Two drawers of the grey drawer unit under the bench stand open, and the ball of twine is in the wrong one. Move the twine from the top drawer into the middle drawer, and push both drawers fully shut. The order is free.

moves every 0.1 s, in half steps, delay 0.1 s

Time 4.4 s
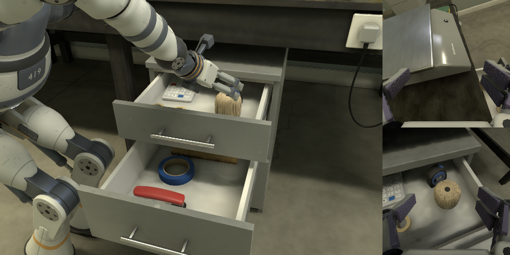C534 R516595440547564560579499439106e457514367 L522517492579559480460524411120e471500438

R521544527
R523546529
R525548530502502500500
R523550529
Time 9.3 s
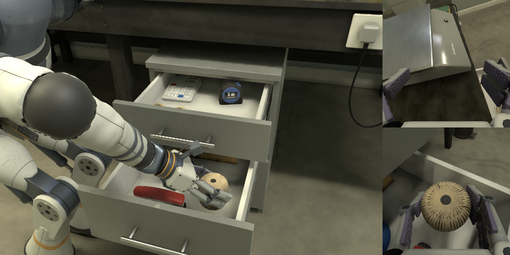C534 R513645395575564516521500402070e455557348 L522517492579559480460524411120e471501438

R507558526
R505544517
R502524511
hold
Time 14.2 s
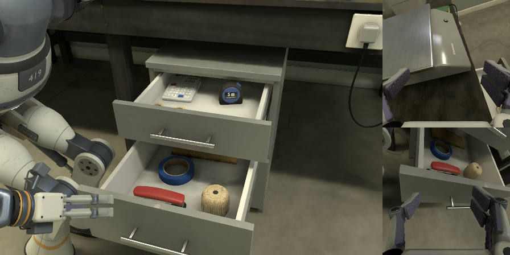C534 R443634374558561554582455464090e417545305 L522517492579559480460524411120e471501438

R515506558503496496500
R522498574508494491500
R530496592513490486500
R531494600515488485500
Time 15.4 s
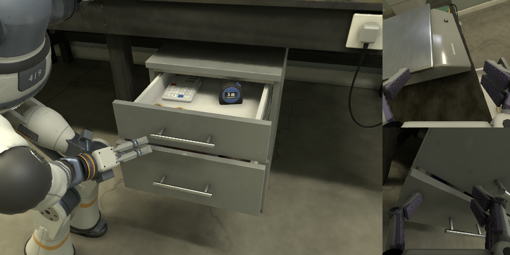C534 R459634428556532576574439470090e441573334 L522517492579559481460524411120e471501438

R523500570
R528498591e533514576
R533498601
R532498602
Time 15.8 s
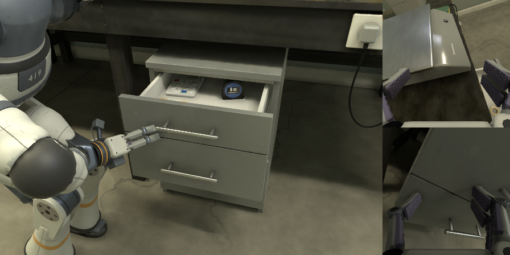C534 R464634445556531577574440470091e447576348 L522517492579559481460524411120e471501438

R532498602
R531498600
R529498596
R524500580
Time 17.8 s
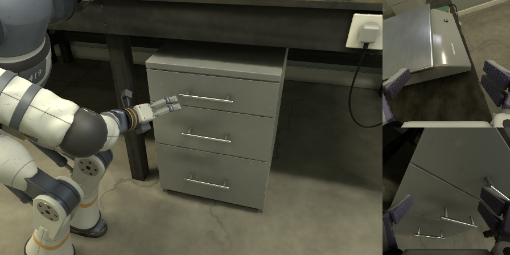C534 R474631467556531577574440471120e450578363 L522517492579559480460523411120e471501438

R496482422
R496484428
R495488442
R496492458
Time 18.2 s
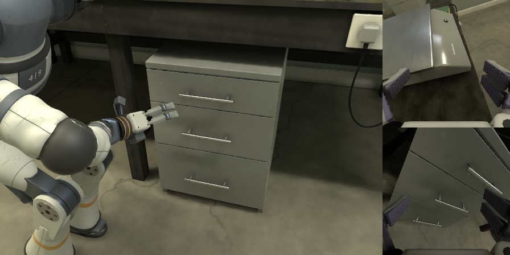C534 R473627451556531577574440471120e449574349 L522517492579559480460523411120e471501438

R499496477
hold
hold
hold
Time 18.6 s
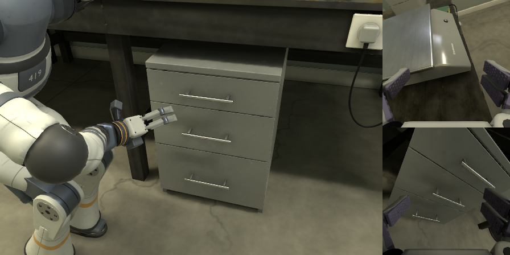C534 R473626447556531577574440471120e448573346 L522517492579559480460523411120e471501438

hold
hold
hold
hold
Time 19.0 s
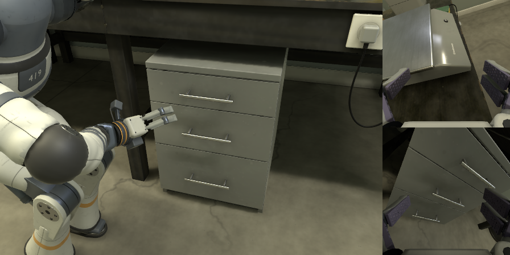C534 R473626447556531577574440470120e448573346 L522517492579559480460524411120e471501438

hold
hold
hold
hold
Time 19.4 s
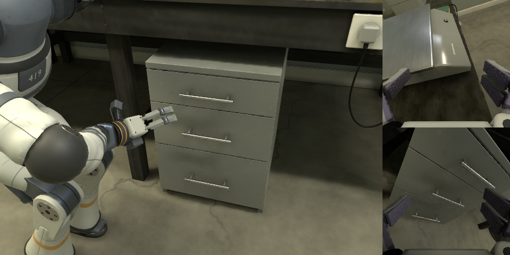C534 R473626447556531577574440471120e448573346 L522517492579559480460524411120e471501438

done
